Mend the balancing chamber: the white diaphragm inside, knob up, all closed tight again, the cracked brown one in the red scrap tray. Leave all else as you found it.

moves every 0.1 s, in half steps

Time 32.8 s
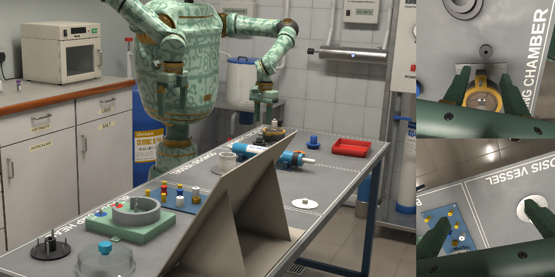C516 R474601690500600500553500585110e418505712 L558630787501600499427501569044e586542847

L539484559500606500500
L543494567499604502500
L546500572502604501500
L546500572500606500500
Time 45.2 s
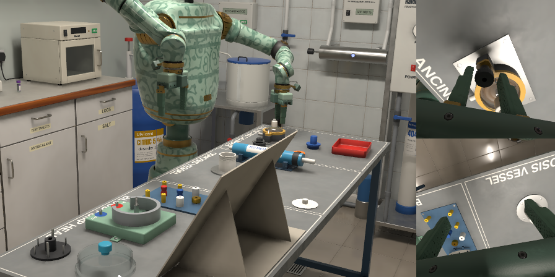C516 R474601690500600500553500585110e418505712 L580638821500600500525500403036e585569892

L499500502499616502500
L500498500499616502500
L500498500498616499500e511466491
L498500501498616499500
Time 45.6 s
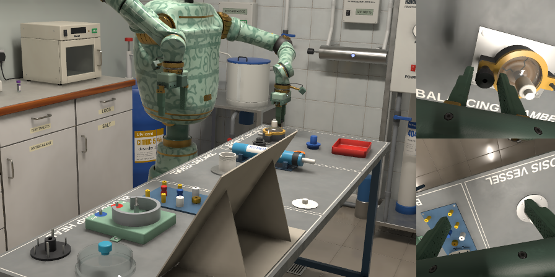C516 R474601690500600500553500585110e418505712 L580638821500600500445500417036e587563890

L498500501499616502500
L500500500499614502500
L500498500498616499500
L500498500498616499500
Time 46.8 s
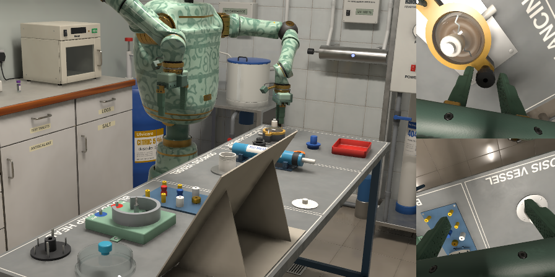C516 R474601690500600500553500585110e418505712 L580638821500600500496501600036e591547883

L500498500500614500500
L499498502500616500500
L499500502499616502500
L498500499499616502500
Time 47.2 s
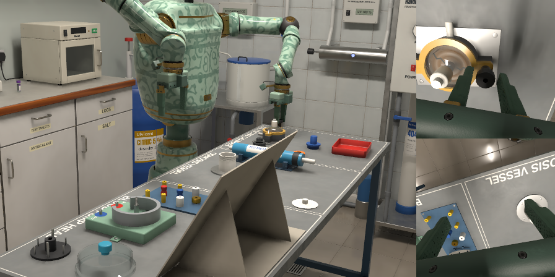C516 R474601690500600500553500585110e418505712 L580638821500600500571500570036e591542880

L500498500500608500500
L500498500500570500500
L499500502500526500500
hold
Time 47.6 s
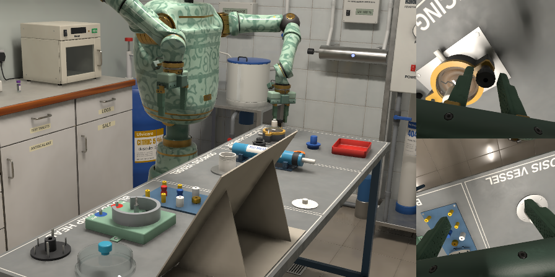C516 R474601690500600500553500585110e418505712 L580638821500600500597500525036e591538877

L500500500500500500500
L500498500
hold
hold
hold
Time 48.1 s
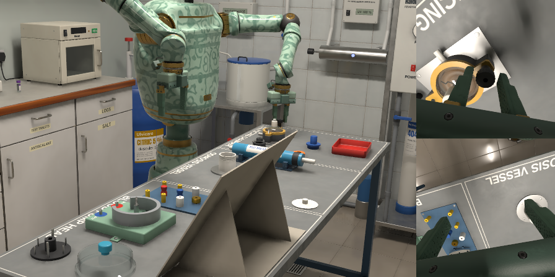C516 R474601690500600500553500585110e418505712 L580638821500600500597500525036e591538877

L500500500500500500476
hold
hold
hold
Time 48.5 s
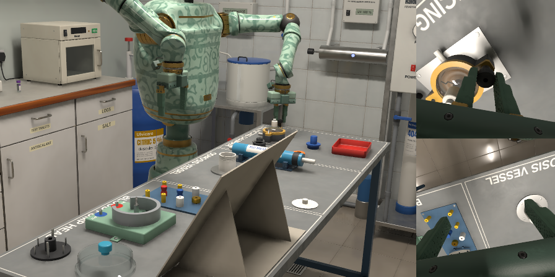C516 R474601690500600500553500585110e418505712 L580638821500600500597500525025e591538877

L500500500500474500500
L500500500500430500500
L500500500501398498500
L500500500502386499500
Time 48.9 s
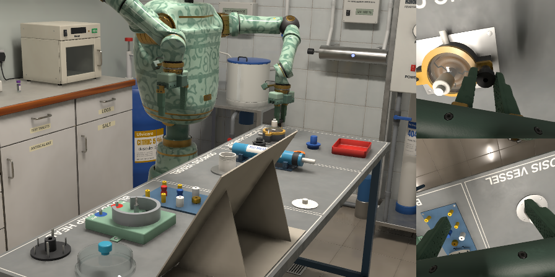C516 R474601690500600500553500585110e418505712 L580638821500600500571500571025e591541879

L500500500502384501500
L500500500500384500500e499520512
L500500500501384498500
L500500500502384499500
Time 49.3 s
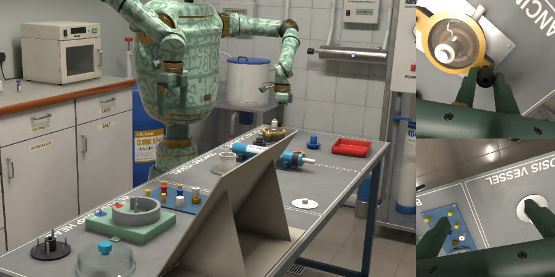C516 R474601690500600500553500585110e418505712 L580638821500600500495500600025e591546882

L500498500502384501500
L500498500502384501500
L498498499502384501500
L498498499502384501500
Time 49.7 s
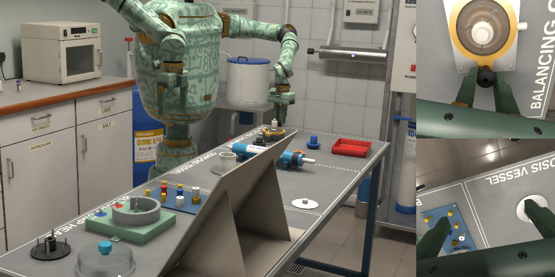C516 R474601690500600500553500585110e418505712 L580637821500600500422500563025e590551886

L498498499500384500500
L500498500500384500500
L501498498500384500500
L501498498500384500500
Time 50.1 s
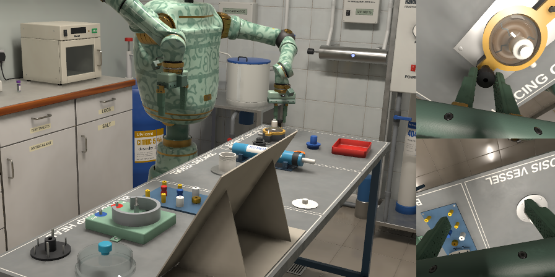C516 R474601690500600500553500585110e418505712 L580637821500600500401500484025e589557888

L501498498500384500500
L501498498500384500500
L501498498500384500500
L501498498500384500500
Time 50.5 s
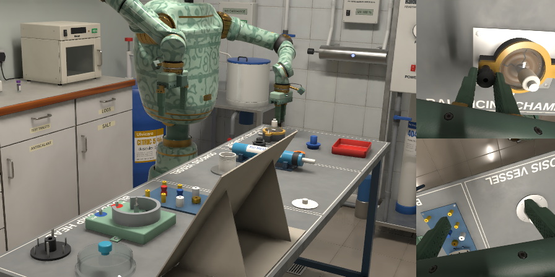C516 R474601690500600500553500585110e418505712 L580637821500600500446500416025e587563891

L501498498502384501500e494520507
L501498498502384501500
L501498498502384501500
L501498498502386501500
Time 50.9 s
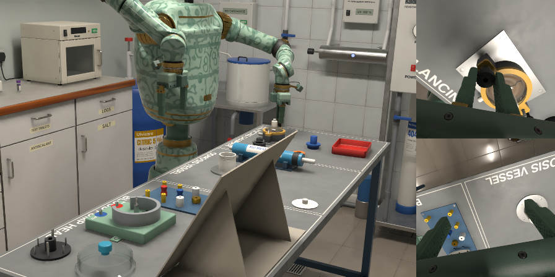C516 R474601690500600500553500585110e418505712 L580637821500600500526500404025e585568892

L501498498502386501500
L501498498502384501500
L501498498500408500511
L501498498500454500500
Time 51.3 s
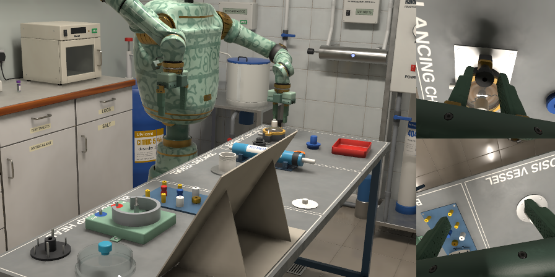C516 R474601690500600500553500585110e418505712 L580637821500600499583499444035e583574893

hold
hold
L498500501500526500500
L498500501500570500500
